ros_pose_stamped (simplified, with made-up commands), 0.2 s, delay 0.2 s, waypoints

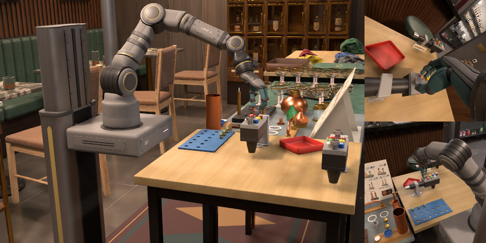R 518 116 149, 0 0 -100, 78 -62 0, 27, tips 13 20 105, 20 59 105, 5 59 105. Base. Camera 857 -1341 488, -38 89 -25, 92 38 -3
pose: {position: {x: 0.5181, y: 0.1160, z: 0.1493}, orientation: {x: 0.901, y: 0.434, z: -0.001, w: 0.001}}
gripper: {position: 0.0268}
thumb: {thumb_x: 0.0131, thumb_y: 0.0196, thumb_z: 0.1045}
index: {index_x: 0.0202, index_y: 0.0591, index_z: 0.1052}
middle: {middle_x: 0.0054, middle_y: 0.0589, middle_z: 0.1050}
base: {forward: 0.0000, left: 0.0000, turn_left: 0.000}

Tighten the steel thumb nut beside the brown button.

pose: {position: {x: 0.4952, y: 0.1172, z: 0.1995}, orientation: {x: 0.901, y: 0.434, z: -0.002, w: 0.001}}
gripper: {position: 0.0302}
thumb: {thumb_x: 0.0131, thumb_y: 0.0167, thumb_z: 0.1045}
index: {index_x: 0.0202, index_y: 0.0621, index_z: 0.1052}
middle: {middle_x: 0.0054, middle_y: 0.0619, middle_z: 0.1050}
